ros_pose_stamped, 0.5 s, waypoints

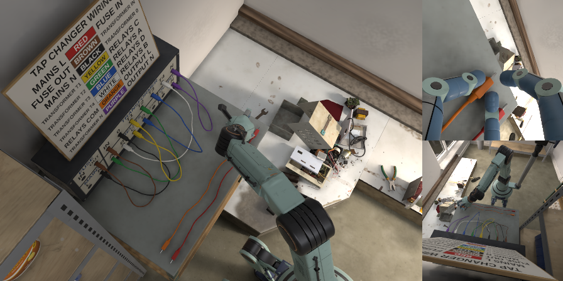R 447 -362 29, 9 -69 -72, -81 -47 35, 22, tips 0 -19 147, 16 9 146, -17 9 147. Base. Camera 298 244 1246, 16 -36 -92, -84 -54 7
pose: {position: {x: 0.4470, y: -0.3620, z: 0.0289}, orientation: {x: 0.831, y: -0.410, z: 0.207, w: 0.313}}
gripper: {position: 0.0215}
thumb: {thumb_x: 0.0000, thumb_y: -0.0185, thumb_z: 0.1470}
index: {index_x: 0.0157, index_y: 0.0094, index_z: 0.1464}
middle: {middle_x: -0.0174, middle_y: 0.0089, middle_z: 0.1470}
base: {forward: 0.0000, left: 0.0000, turn_left: 0.000}

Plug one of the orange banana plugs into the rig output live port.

pose: {position: {x: 0.4412, y: -0.3383, z: 0.0461}, orientation: {x: 0.831, y: -0.410, z: 0.207, w: 0.313}}
gripper: {position: 0.0248}
thumb: {thumb_x: 0.0000, thumb_y: -0.0205, thumb_z: 0.1470}
index: {index_x: 0.0177, index_y: 0.0104, index_z: 0.1464}
middle: {middle_x: -0.0174, middle_y: 0.0099, middle_z: 0.1460}
base: {forward: -0.0004, left: -0.0004, turn_left: 0.000}
